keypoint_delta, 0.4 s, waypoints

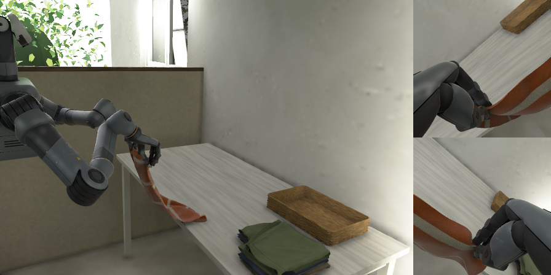R -212 468 1296, 9 99 6, 84 -11 53, 0, tips 15 34 123, 24 50 125, 6 48 125, -13 47 121. L -314 464 1473, 9 99 5, -88 11 -47, 0, tips 14 -36 123, 23 -47 124, 6 -52 127, -13 -47 121. Base. Camera 1548, 1 27 96, 100 -4 0

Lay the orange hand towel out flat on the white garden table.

R512659506477499487485503492t507537481i498475487m500488493r499501500 L507660510483500491483504491t508464481i498521489m500516491r500500500 B500500500
